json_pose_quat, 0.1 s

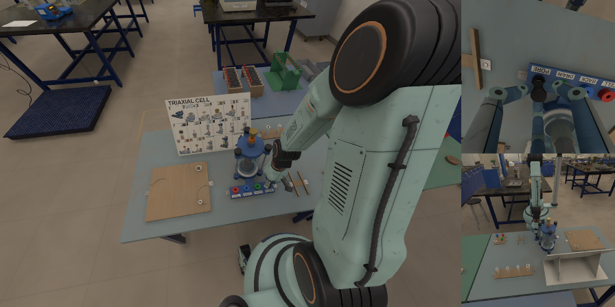R 307 -32 55, 0 0 -100, 30 95 0, 20, tips 0 -17 146, 16 9 146, -17 9 145. Base. Camera 41 198 718, 56 -9 -82, -16 -99 0
{"arm": {"position": [0.307, -0.032, 0.055], "rotation": [0.002, -0.152, -0.988, 0.000], "gripper": 0.020, "thumb": [0.000, -0.017, 0.146], "index": [0.016, 0.009, 0.146], "middle": [-0.017, 0.009, 0.145]}, "base": [0.000, 0.000, 0.000]}

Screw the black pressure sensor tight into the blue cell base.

{"arm": {"position": [0.307, -0.032, 0.056], "rotation": [0.002, -0.219, -0.976, 0.000], "gripper": 0.004, "thumb": [0.000, 0.004, 0.133], "index": [-0.012, -0.007, 0.126], "middle": [0.010, -0.006, 0.127]}}
